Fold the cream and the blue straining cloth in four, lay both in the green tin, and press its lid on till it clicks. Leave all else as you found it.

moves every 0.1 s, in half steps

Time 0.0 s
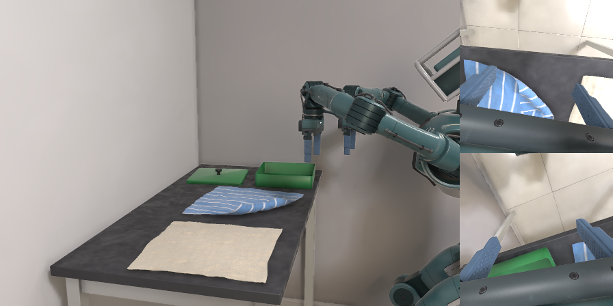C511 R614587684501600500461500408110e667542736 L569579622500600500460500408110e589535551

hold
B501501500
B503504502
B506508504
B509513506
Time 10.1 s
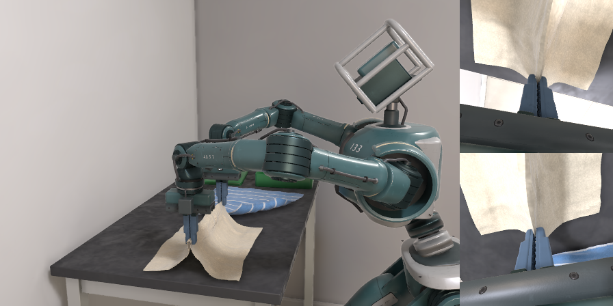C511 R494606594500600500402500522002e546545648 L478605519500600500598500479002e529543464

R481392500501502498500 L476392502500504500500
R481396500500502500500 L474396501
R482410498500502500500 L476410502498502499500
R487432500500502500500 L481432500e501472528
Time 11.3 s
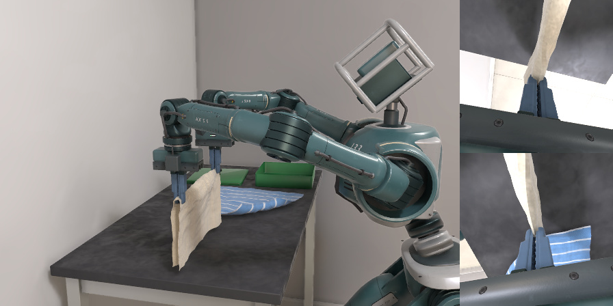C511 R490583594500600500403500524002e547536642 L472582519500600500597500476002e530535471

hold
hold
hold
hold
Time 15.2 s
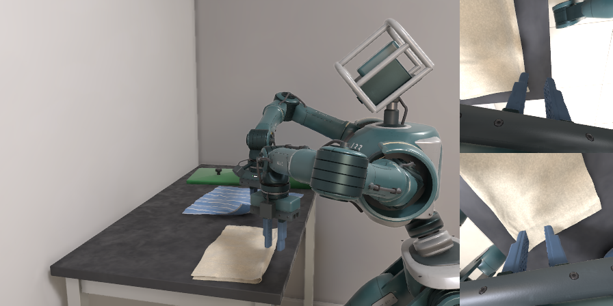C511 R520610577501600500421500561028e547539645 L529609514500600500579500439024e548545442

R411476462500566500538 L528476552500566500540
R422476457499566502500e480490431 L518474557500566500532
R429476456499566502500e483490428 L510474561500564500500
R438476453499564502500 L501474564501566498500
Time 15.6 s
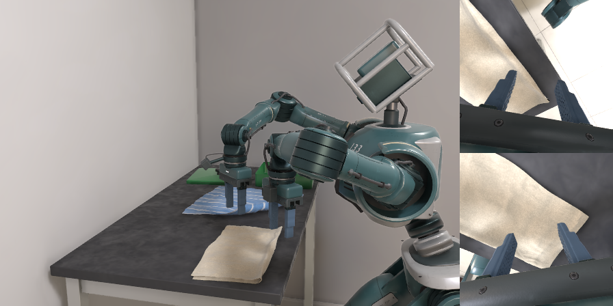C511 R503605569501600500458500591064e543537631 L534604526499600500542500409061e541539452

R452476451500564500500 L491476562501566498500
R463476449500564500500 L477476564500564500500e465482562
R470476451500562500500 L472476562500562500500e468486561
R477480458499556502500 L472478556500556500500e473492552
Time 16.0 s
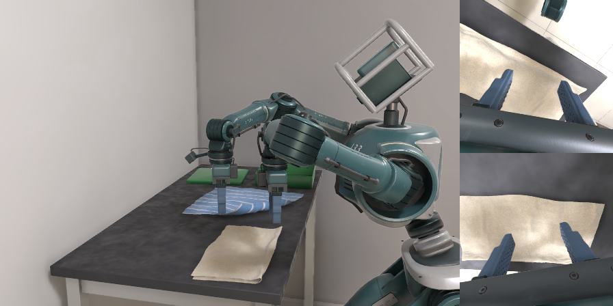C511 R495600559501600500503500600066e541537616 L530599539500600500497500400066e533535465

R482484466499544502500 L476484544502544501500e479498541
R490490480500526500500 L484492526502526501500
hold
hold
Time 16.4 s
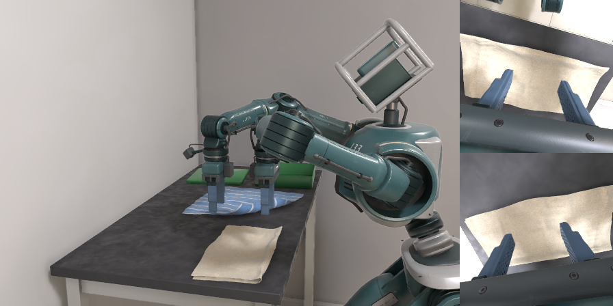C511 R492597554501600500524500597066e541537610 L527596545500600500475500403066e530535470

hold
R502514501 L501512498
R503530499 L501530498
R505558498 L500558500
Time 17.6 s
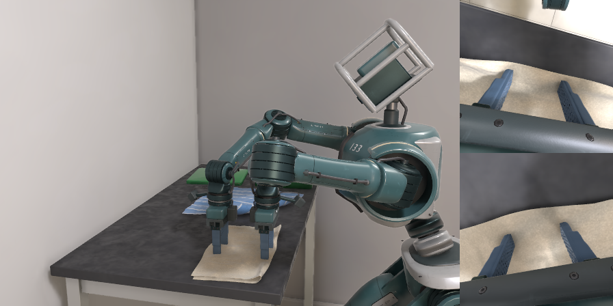C511 R494627553500600500524500597066e537550610 L526627545500600500476500403066e524549473

R500510500
hold
hold
R500512500498500499490 L500510500500498500490
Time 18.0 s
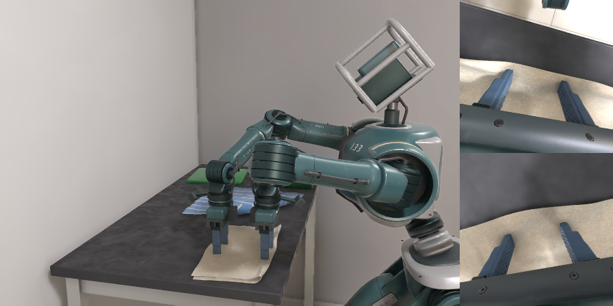C511 R494627553500600500524500597066e537550610 L526627545499600500476500403064e524549473

R500514500498500499490 L500512500500498500490
R500514500500500500490 L501512498501500498490
R500514500500498500490 L499512497499500497490
R500514500498498499490 L499512497499500497490
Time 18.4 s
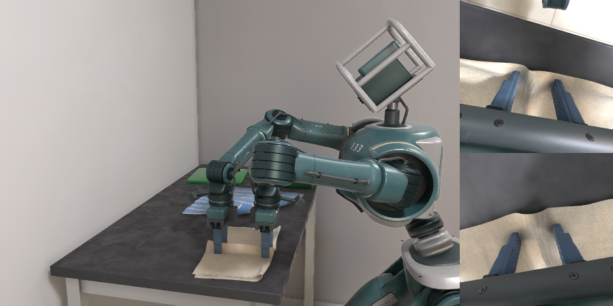C511 R494627553499600501523500597044e537550610 L526627545499600500477500403043e523549473

R500514500499500497490 L500512500501500498490
R500514500499500497490 L501512498500500500490
R501514498498500499490 L501512498500500500490
R500514500498500499490 L501512498499500497490
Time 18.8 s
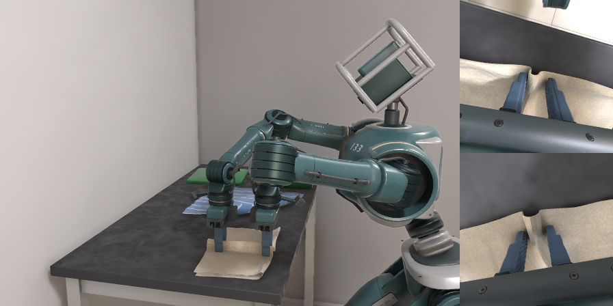C511 R494627553499600500524500597025e537550610 L526627545499600500477500403024e523549474

R500514500501500498490 L501512498499500497490
R501514498501500498490 L501512498501500498490
R500514500498500499490 L501512498500500500490
R500514500498500499492 L499512496498500499492
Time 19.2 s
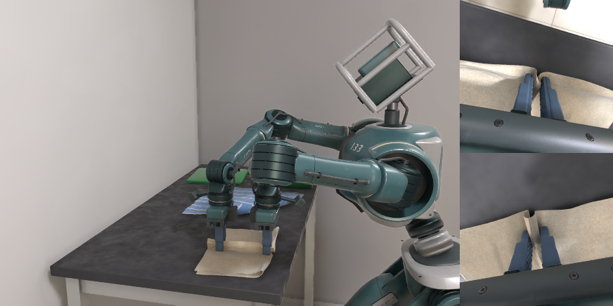C511 R494627553499600500524500597007e537550610 L526627545499600500477500403008e523549473

R500512500501500498493 L499510496499500497494
R500498500 L501496496
R500484500 L501482498
R498482499 L500480500
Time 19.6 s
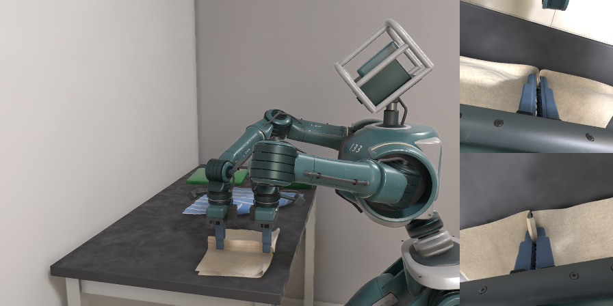C511 R494626553500600501524499597003e537549610 L526625545500600500477500403003e524548473

R500488500
hold
L500500500
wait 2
R500488500 L500490500
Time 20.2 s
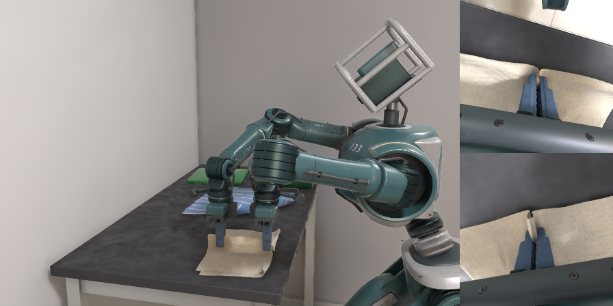C511 R494625553500600500524499597003e537549610 L526624545500600500477500403003e524548473

R499474502 L500474500
R501450504 L501450503500502500500e510472495
R502430507 L502428505e515460495
R505410515500504500500 L505410510500504500500e516454502
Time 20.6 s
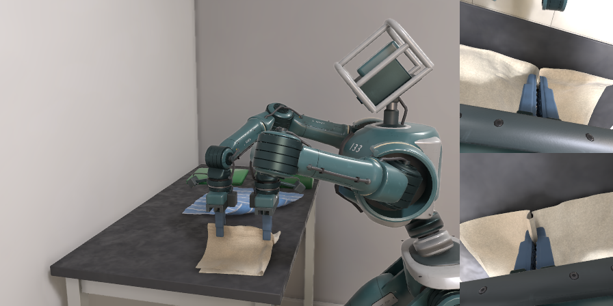C511 R494615554500600500524500597003e538544612 L526614545500600500476500403003e526542472

R510404525500508500500 L507402517500508500500e516454508
R513398536500512500500 L510398525500512500500
R516400544500514500500 L513400530500514500500
R521408554500516500500 L515410537500516500500
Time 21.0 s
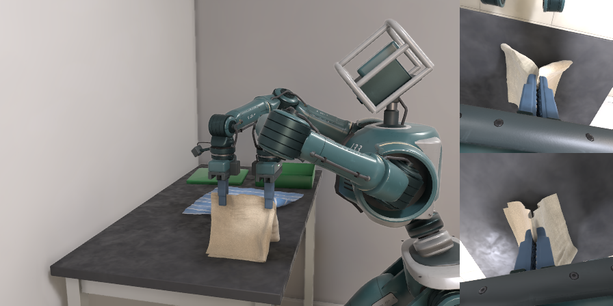C511 R497594560500600500531500595003e543532619 L528594550500600500469500405003e529533475

R527420567500520500500e538446560 L518420545498520499500
R533432582501524498500e545450571 L521432554498524499500
R536444589501528498500 L523442561500528500500
R539450594500530500500 L524452566500530500500
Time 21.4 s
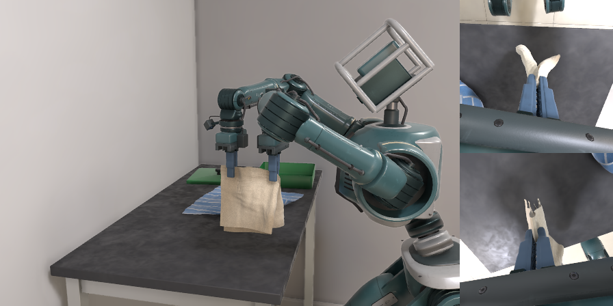C511 R503580576500600500547500588003e552522633 L533579561500600500453500412003e529526486

R540456597500530500500 L523458567500530500500
R544464598501530498500 L522466569500530500500e505482570
R545474601501532498500 L523472572502532501500e508486573
R546482603503532499500 L525480574500532500500e508492575
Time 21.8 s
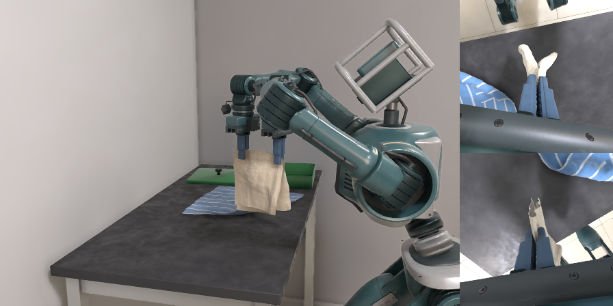C511 R512572597500600500565500576003e564519651 L537571575500600500435500424003e530523500

R548486604502532501500 L522486576500532500500e506498579
R548490604500532500500 L521492578500532500500e509502577
R549494600500532500500 L520498577502532501500e513506577
R545498590501530498500 L518500570500530500500
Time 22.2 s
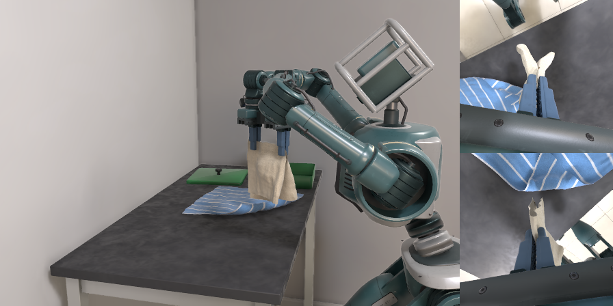C511 R522570618500600499581501559003e580521666 L542569591500600500419500441003e532523517

R537498575501524498500 L515500558500524500500
R521500543501514498500 L510500533502514501500
R507500515
hold
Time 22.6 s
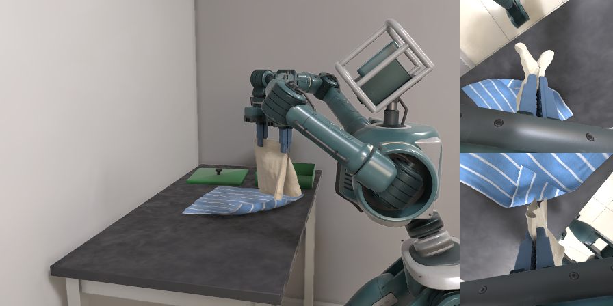C511 R528570628500600499587500549003e587524673 L544569599500600500413500451003e534524525

R500500500502500501500
hold
R500500500 L500500500
hold
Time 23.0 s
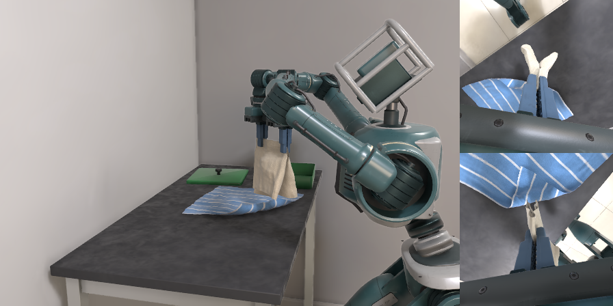C511 R528570628500600500587500549003e587524673 L544569599500600500413500451003e534524525

hold
hold
R498498499
hold
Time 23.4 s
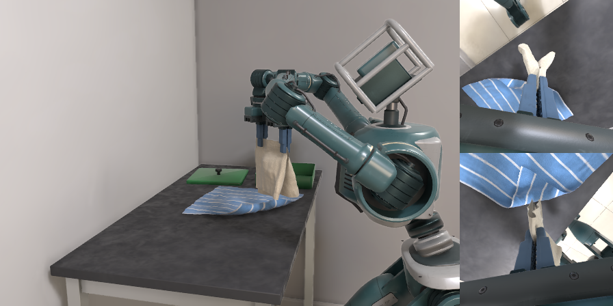C511 R528569628500600500587500549003e587524673 L544569599500600500413500451003e534524525

hold
hold
hold
hold
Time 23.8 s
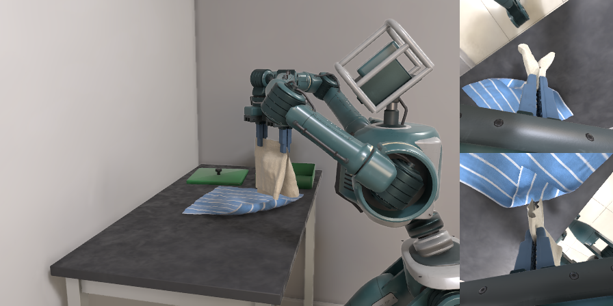C511 R527569628500600500587500549003e587524673 L544569599500600500413500451003e534524525

hold
B500499499
B501497495
B503493489
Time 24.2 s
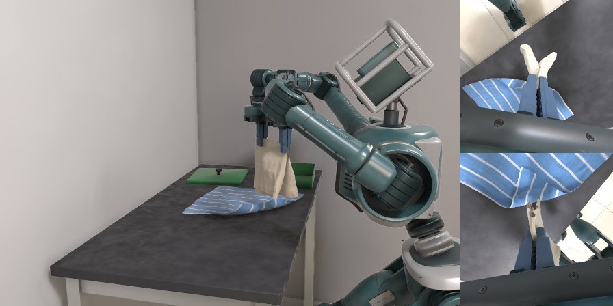C511 R528569629500600500587500549003e587524673 L544569600500600500413500452003e534524526

B505488481
B506483474
B507478467
B509474461
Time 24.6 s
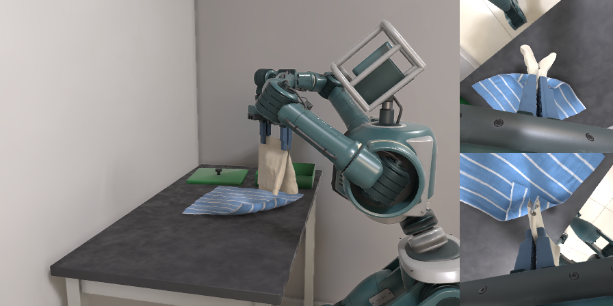C511 R532569641500600500591500542003e594524682 L546569611500600500409500458003e531524538

B511471455
B511468450
B512465447
B512463443
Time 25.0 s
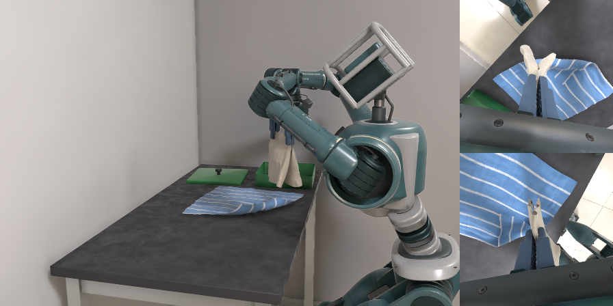C511 R543569666500600500596500529003e610524697 L553569634500600500404500471003e527524564

B513462441
B513460439
B513459438
B513460438
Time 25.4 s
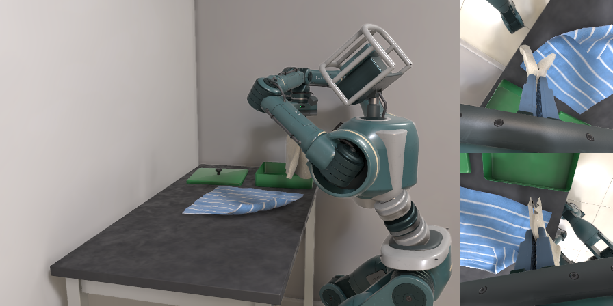C511 R561569695500600500599500512003e633524713 L565569661500600500401500488003e528524597

B513461440
B513463442
B512464445
B511466448
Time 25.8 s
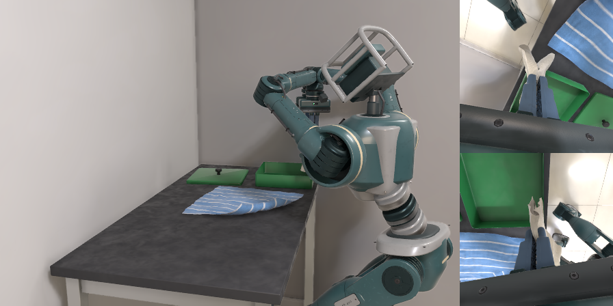C511 R583569718500600500600500495003e657524724 L582569685500600500400500505003e534524627

B511469453
B510473459
B508478465
B506482471
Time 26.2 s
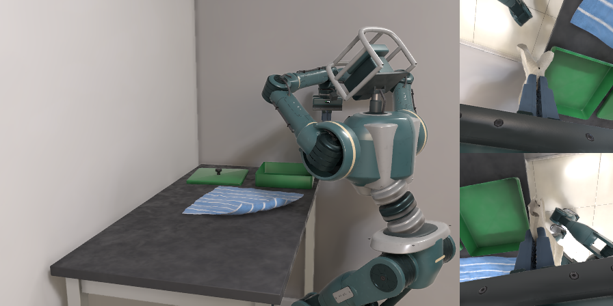C511 R602569733500600500598500483003e676524730 L596569700500600500402500517003e542524649

B505486478
B504490485
R500500500 B502495493
hold
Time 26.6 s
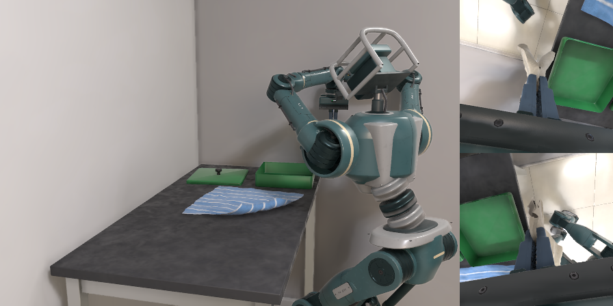C511 R610569738500600500598500478003e684524731 L603569706500600500402500522003e545524657

hold
hold
hold
hold
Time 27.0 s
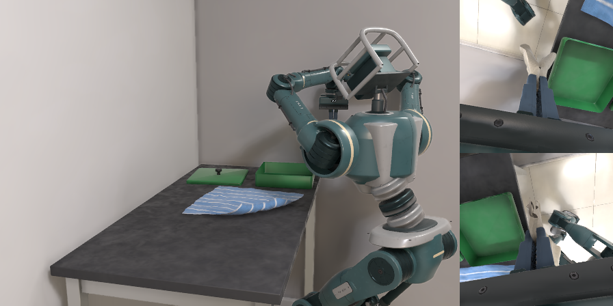C511 R610569738500600500598500478003e684524731 L602569705500600500402500522003e545524657

hold
hold
hold
hold
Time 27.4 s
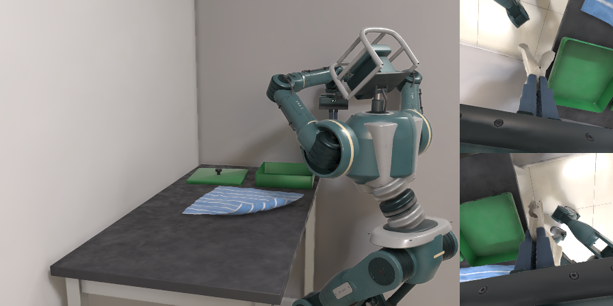C511 R610569738500600500598500478003e684524731 L603569705500600500402500522003e545524657

R497512497 L497512497
R493528495 L493526495
R482548496 L480546495
R467560497 L465560496
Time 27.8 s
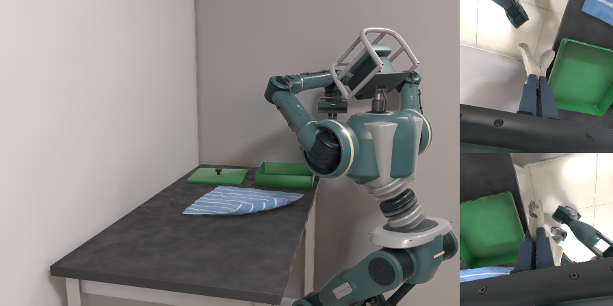C511 R608575737500600500598500478003e683525733 L601574705500600500402500522003e543526657

R444564502500502500500 L442564503500502500500
R423556509 L422558511
R407548518 L407548518e442528477
R399542522 L399542522e445526474
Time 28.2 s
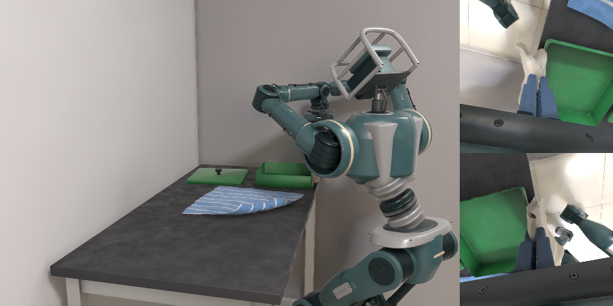C511 R594587739501600500597499477003e668526736 L586586706500600501403500523003e531533654

R396542525 L396540523e448530473
R396542525 L396544523e453534477
R396548523499500502500 L398548523e459536479
R399552522 L400552524e464536481
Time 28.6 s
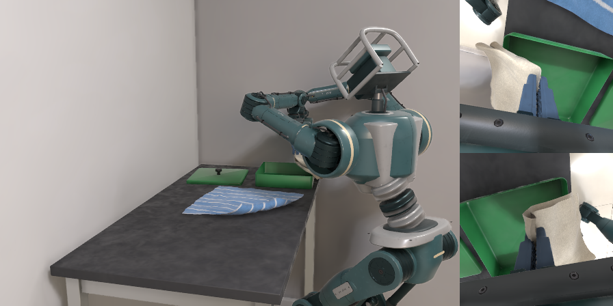C511 R572596744501600500597499477003e646530737 L565595711500600500403500523003e521540649

R403558523 L403558523
R405558524 L405560522
R414560521 L416562517
R428562517 L429562515
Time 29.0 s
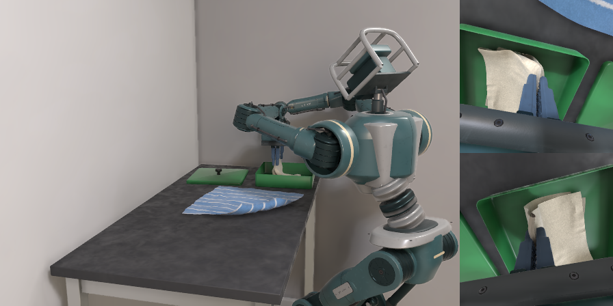C511 R553608748501600500597499477003e625542733 L545607716500600500403500523003e515549646

R447562513 L447560513
R463558510 L463558510e495526502
R474552508 L475554506
R483544505500500500523 L484544503499500502523
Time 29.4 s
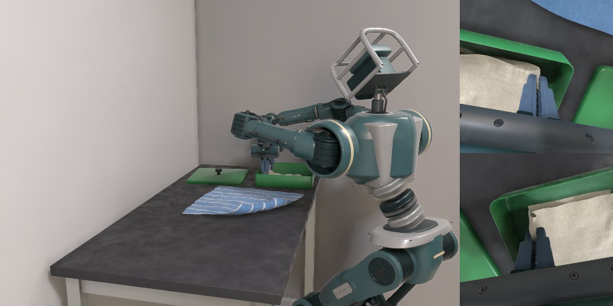C511 R544620750500600500597500477003e615553729 L536620718500600500403500523003e514555646

R489528502 L490528503
R493512502 L495512502500500500500
hold
hold
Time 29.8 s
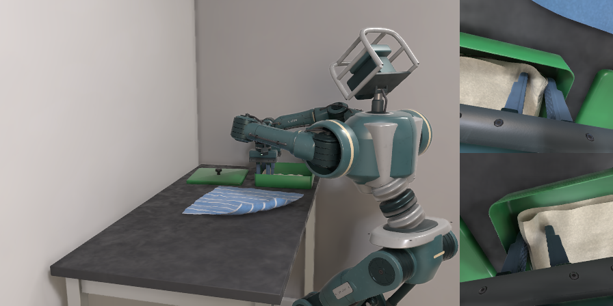C511 R542624750501600500597499477026e612556728 L535623718500600500403500523026e513557647

hold
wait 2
R502486501 L502486501
R502470501 L503470499
R504446499 L507446498
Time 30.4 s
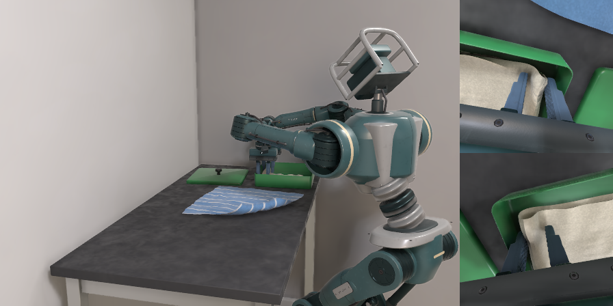C511 R543621751500600500597500477026e613554728 L535621718500600500403500523026e513556646

R507428498500498500516 L510428497500500500516
R510420501500490500500 L513420494500502500500e505458493
R511428504500480500500 L519428490500506500500e505458491
R514448509500466500500 L528448480500512500500
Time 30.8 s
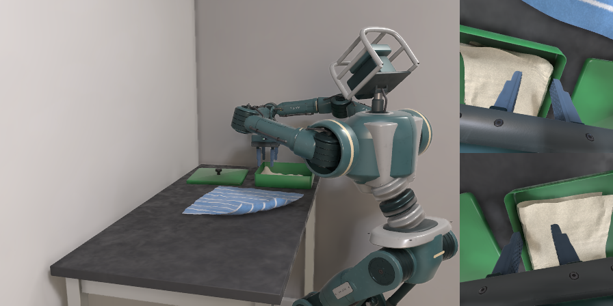C511 R544606751500600500599500484042e616546728 L538605717500600501403499524042e514548645

R514468514500452500500 L537468475500516500500
R515484518500442500500 L539484469500518500500
R517492519500436500500 L542492466498520499500
R517496519500434500500 L545494467498522499500
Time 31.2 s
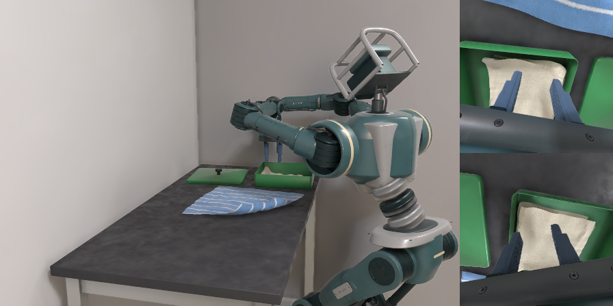C511 R548601754500600500597500523042e619545730 L546601711500600500407499537042e513546642

R516494516500434500500 L546492472500522500500
R512494513502434501500 L547494474500520500500
R511494506502434501500 L548494479500520500500e507490505
R508494501500434500500 L550494484498522499500e511490510
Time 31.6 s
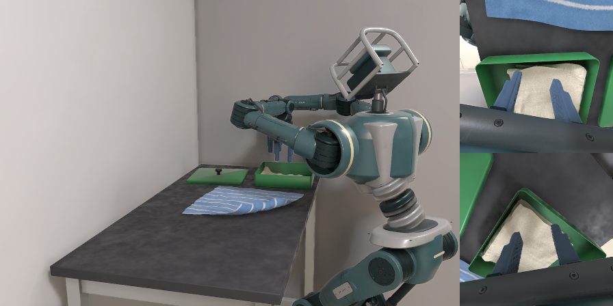C511 R550600757500600500576500565042e621545732 L555600705499600501414499550042e514544642

R509492499500434500500 L551494486499522497500e514490514
R507494498500434500500 L553496489501520498500
R507494498500434500500e508492503 L553494489500520500500
R505494498500434500500 L553492487500522500500
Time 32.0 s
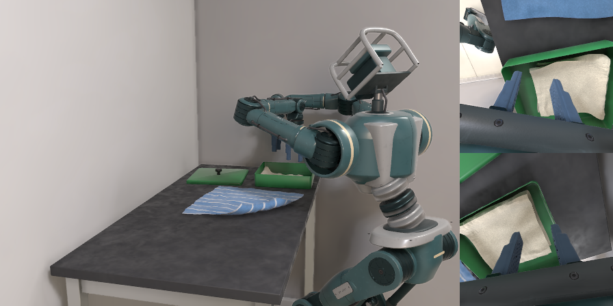C511 R552599756500600500538500593042e623545733 L566598703500600500422500563042e517542645

R505494498500434500500 L555492488500522500500
R503494497500434500500 L557494488500520500500
R503494499500434500500 L557494488498520499500
R501494498500434500500 L557494488500520500500
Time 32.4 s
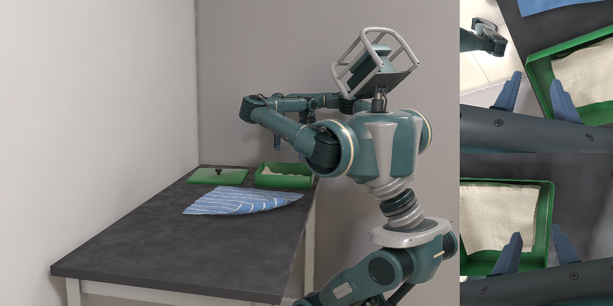C511 R553597756500600500491500600042e624544734 L578597700500600500433500574042e522541650

R501496498500436500500 L559494489500522500500
R501494498502440501500 L557494488500520500500
R501494498502446501500 L550496490500518500500
R501496498500466500500 L530498494
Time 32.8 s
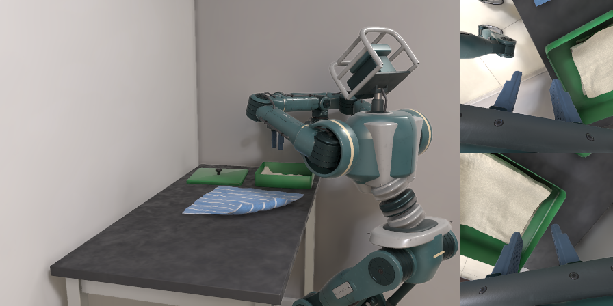C511 R553596755500600500450500587042e625545734 L589596698499600500444499583042e527540655

hold
R500500500500498500500
hold
B500500501
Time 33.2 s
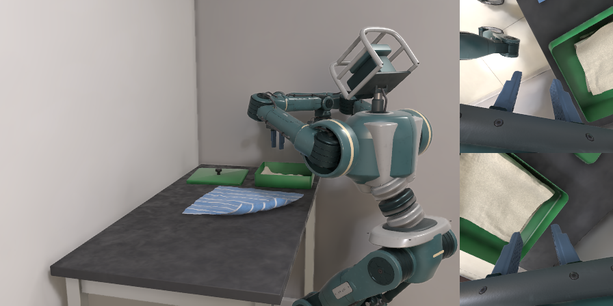C511 R553596755500600500445500584042e625545734 L591596697500600500445499584042e528540656

B499500507
B499499519
B498497533
R498500499 B497495546
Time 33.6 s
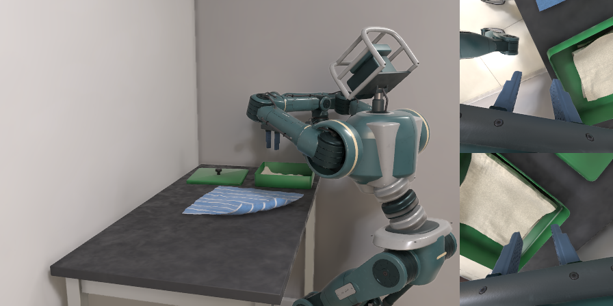C511 R545596750500600500440500580042e620545734 L587596695500600500440500580042e527540651

B496494557
B496494566
B496494573
B495493578
